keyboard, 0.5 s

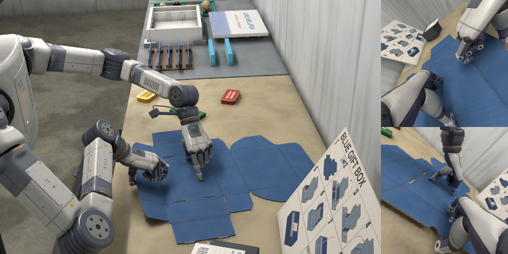R -153 829 1197, 10 99 2, 98 -11 18, 30, tips 17 16 107, 16 79 108, 6 44 74, -10 40 66, -21 39 59. L -25 832 1270, 2 100 1, -31 0 95, 73, tips 12 12 123, 14 -107 123, 6 -44 74, -10 -40 66, -21 -39 60. Base. Camera 843, -2 48 88, 100 4 0

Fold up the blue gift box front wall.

R> d33 r33 w3 l1 x1 thumb -1 0 0 index 0 -1 -1 L> d7 w1 x15 thumb 2 0 0
